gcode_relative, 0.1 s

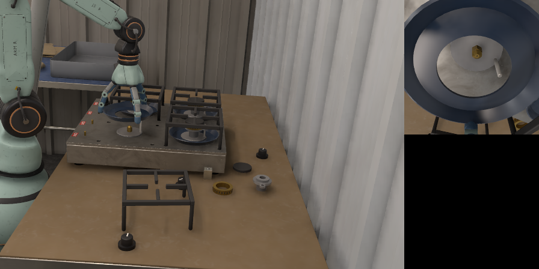R 238 130 153, 0 -1 -100, 100 1 0, 142, tips 0 -81 146, 73 41 145, -72 41 145. Base. Camera 456 -1279 659, 1 93 -37, 100 2 7

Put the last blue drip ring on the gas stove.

G91 G1 X-0.1 Y0.2 Z-0.4 A0.0 B0.0 C0.0 S133.8
M100 (index) 1.1 -1.2 0.0
